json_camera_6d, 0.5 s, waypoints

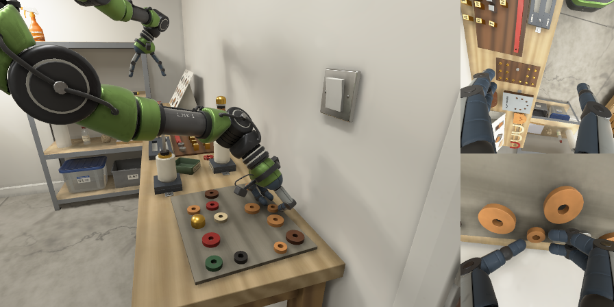R 115 136 665, 31 78 55, -60 -29 75, 32, tips 0 -25 129, 12 24 131, -12 24 131. L -386 -375 1205, 0 93 36, -92 15 -37, 126, tips 0 75 145, 12 -74 147, -12 -74 147. Base. Camera 383, 0 -93 -36
{"right": {"position": [0.115, 0.136, 0.665], "rotation": [-0.740, 0.557, -0.377, -0.599, -0.290, 0.747], "gripper": 0.032, "thumb": [0.000, -0.025, 0.129], "index": [0.012, 0.024, 0.131], "middle": [-0.012, 0.024, 0.131]}, "left": {"position": [-0.386, -0.375, 1.205], "rotation": [0.400, 0.328, -0.856, -0.917, 0.146, -0.372], "gripper": 0.126, "thumb": [0.000, 0.075, 0.145], "index": [0.012, -0.074, 0.147], "middle": [-0.012, -0.074, 0.147]}, "base": [0.000, 0.000, 0.000]}

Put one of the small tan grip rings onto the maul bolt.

{"right": {"position": [0.115, 0.138, 0.665], "rotation": [-0.740, 0.556, -0.377, -0.598, -0.290, 0.747], "gripper": 0.021, "thumb": [0.000, -0.020, 0.129], "index": [0.012, 0.019, 0.131], "middle": [-0.012, 0.019, 0.131]}, "left": {"position": [-0.386, -0.375, 1.205], "rotation": [0.400, 0.328, -0.856, -0.917, 0.147, -0.372], "gripper": 0.126, "thumb": [0.000, 0.075, 0.145], "index": [0.012, -0.074, 0.147], "middle": [-0.012, -0.074, 0.147]}, "base": [0.000, 0.000, 0.000]}
